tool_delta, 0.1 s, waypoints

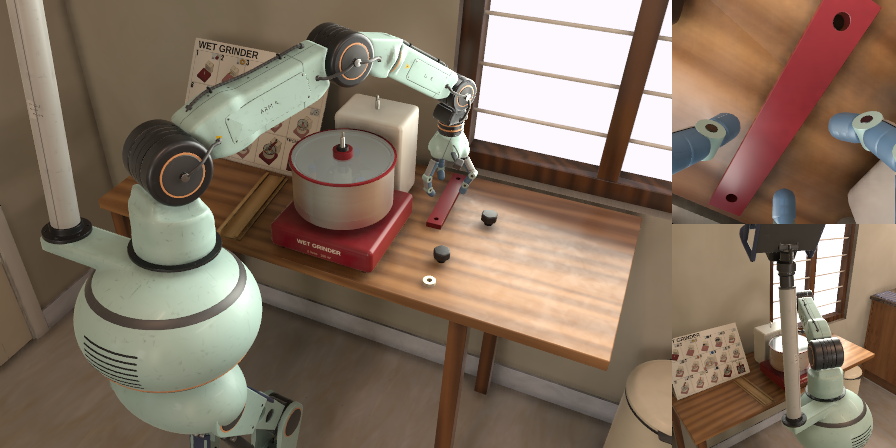R 250 929 1364, 1 100 -1, -91 1 41, 70, tips 0 -42 146, 37 22 147, -37 22 147. Base. Camera 979, -1 61 79, 100 2 0

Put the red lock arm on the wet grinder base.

R500500520499500499499t500500500i500500500m501500499 B500500500
